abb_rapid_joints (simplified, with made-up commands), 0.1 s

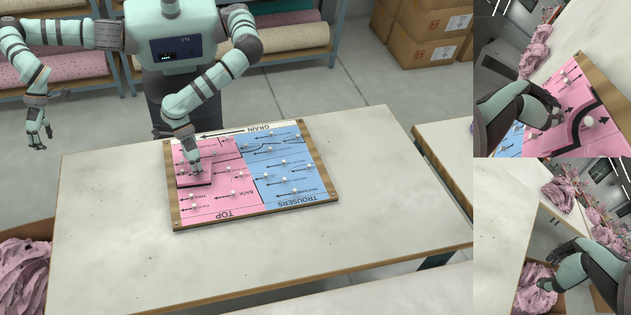R joints 138 117 -115 122 -132 82 -143, 488 -445 131, -1 1 -100, 90 -44 -1, 32, tips 12 17 105, 20 61 105, 5 62 105. L joints 122 27 -102 81 -141 92 -104, 634 -11 47, 9 10 -99, -95 -29 -11, 5, tips 13 -28 104, 20 -48 106, 5 -44 105. Torso joints 126. Base. Camera 1397 -29 990, -64 12 -76, 21 98 -1
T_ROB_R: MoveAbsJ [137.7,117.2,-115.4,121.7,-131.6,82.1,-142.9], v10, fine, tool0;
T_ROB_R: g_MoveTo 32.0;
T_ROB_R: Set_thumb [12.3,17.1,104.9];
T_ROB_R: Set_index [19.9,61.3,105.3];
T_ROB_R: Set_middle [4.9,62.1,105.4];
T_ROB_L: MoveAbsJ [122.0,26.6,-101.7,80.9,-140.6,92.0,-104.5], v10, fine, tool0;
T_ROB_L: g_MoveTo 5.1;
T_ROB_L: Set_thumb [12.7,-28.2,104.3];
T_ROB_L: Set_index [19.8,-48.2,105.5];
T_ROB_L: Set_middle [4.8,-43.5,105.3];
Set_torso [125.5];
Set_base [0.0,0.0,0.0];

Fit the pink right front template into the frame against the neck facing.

T_ROB_R: g_MoveTo 32.3;
T_ROB_R: Set_thumb [12.5,17.3,104.1];
T_ROB_R: Set_index [19.9,61.2,105.3];
T_ROB_L: MoveAbsJ [122.9,24.9,-103.0,80.0,-141.0,93.9,-104.1], v80, fine, tool0;
T_ROB_L: g_MoveTo 0.0;
T_ROB_L: Set_thumb [13.1,-30.3,103.6];
T_ROB_L: Set_index [19.3,-46.0,104.9];
T_ROB_L: Set_middle [5.6,-42.6,104.7];
